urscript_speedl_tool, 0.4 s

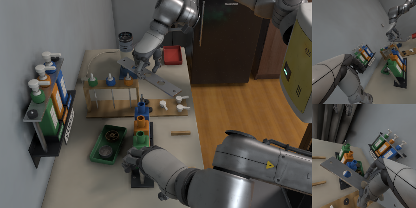R -35 640 881, 0 100 -1, -72 -1 -70, 22, tips 15 25 123, 17 77 124, 7 49 68, -11 47 61. L -22 576 412, -30 91 29, 65 42 -63, 73, tips 11 -6 134, 25 -95 135, 6 -96 136, -11 -96 131. Base. Camera 1638, -1 66 75, 100 2 0

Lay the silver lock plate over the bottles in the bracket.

speedl(in_tool([0.114, 0.134, -0.027, -0.01, -0.02, 0.73]), a=5) # right
rq_move(239) # right
set_thumb([0.000, 0.000, 0.000]) # right
set_index([0.000, 0.000, 0.000]) # right
set_middle([0.000, 0.000, 0.000]) # right
set_ring([0.000, 0.001, -0.003]) # right
speedl(in_tool([-0.001, 0.001, 0.000, 0.00, 0.00, 0.00]), a=5) # left
rq_move(74) # left
set_thumb([0.000, 0.000, 0.000]) # left
set_index([0.000, 0.000, 0.000]) # left
set_middle([0.000, 0.000, 0.000]) # left
set_ring([0.000, 0.000, 0.000]) # left
set_base([0.000, 0.000, 0.000])
